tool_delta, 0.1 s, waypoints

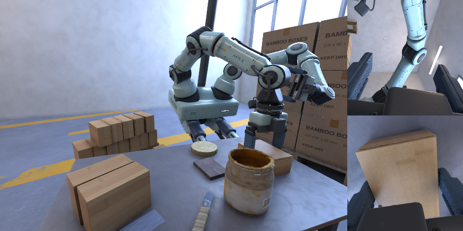R 273 245 474, -1 100 0, -96 -1 -28, 94. L 412 47 649, -93 -28 -24, 27 -96 6, 94. Camera 292, 0 26 97, 100 1 0

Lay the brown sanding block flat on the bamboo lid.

R500500470501499499500 L500500501499500500500
